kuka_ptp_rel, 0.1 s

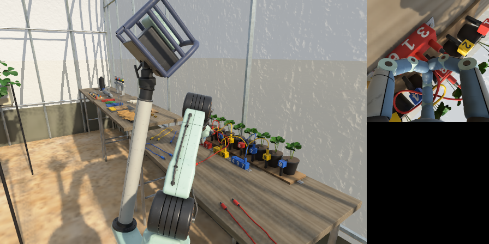R joints -50 31 81 -57 18 59, 515 547 62, 58 47 -67, 56 36 74, 0, tips 0 -7 131, 9 3 134, -8 4 133. Torso joints 68. Base. Camera -275 -479 561, 50 81 -30, 85 -52 -1

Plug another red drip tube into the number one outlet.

PTP_REL {A1 -0.30, A2 -1.24, A3 0.86, A4 0.51, A5 0.42, A6 -0.43}
GRIP(20.6)
SET_thumb({thumb_x 0.0, thumb_y -1.6, thumb_z 0.2})
SET_index({index_x 2.1, index_y 1.2, index_z 0.1})
SET_middle({middle_x -2.0, middle_y 1.1, middle_z 0.2})
